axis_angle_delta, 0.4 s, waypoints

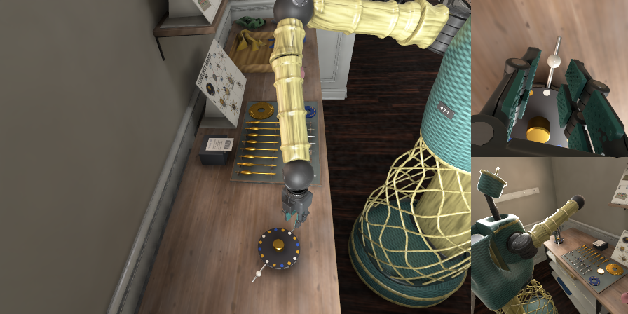R 677 73 88, 0 0 -100, -53 85 0, 31. Camera 869 554 966, -4 -68 -73, -97 20 -13

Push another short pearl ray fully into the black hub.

position: -2.1 -5.1 0.2; rotation: 0.01 0.01 -1.00 28.6; gripper: 3.5
